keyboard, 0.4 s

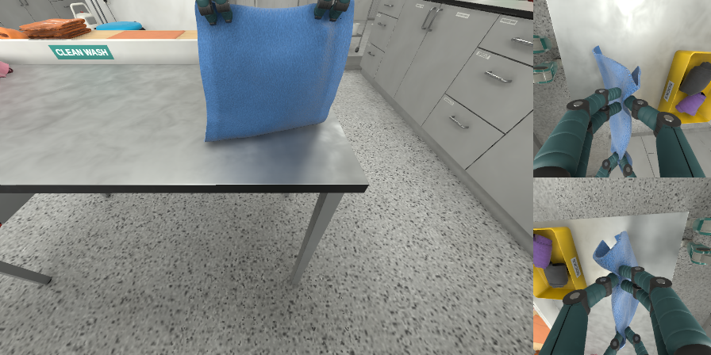R 87 30 356, -10 98 14, 0 14 -99, 0, tips 0 -12 147, 12 3 147, -12 5 147. L -69 33 358, 11 99 13, -1 -13 99, 2, tips 0 11 146, 12 -9 148, -12 -7 147. Base. Head 0 48. Camera 1036, 0 74 67, 100 0 0

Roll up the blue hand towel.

R> r27 w18 i1 L> r29 w18 i1 x2
